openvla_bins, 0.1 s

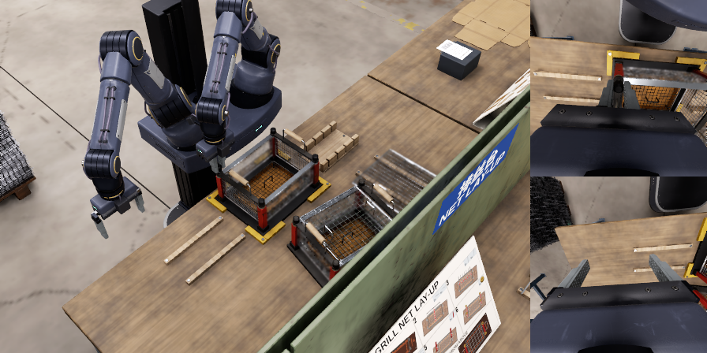R -384 119 1536, 4 67 74, 70 -55 46, 110. L -142 -32 1730, 3 66 75, 70 -55 46, 18. Base. Camera 1430, -4 -66 -75

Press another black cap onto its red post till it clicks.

128 128 128 128 128 128 255 128 129 130 128 128 128 0 128 128 128
